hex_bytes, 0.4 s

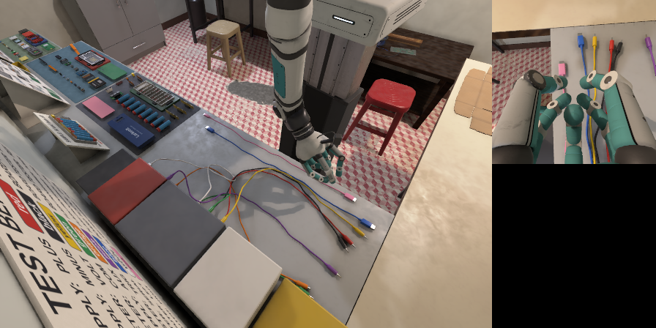R 235 595 391, 51 69 -51, -81 58 -3, 25, tips 0 -29 147, 26 -9 146, 7 10 147, 12 -17 93, -11 -4 147. Base. Camera 669, -2 80 60, 100 3 0

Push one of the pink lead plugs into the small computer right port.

73577A8A884A76A76ED77800800800800800800800800800800800800800800800800800800
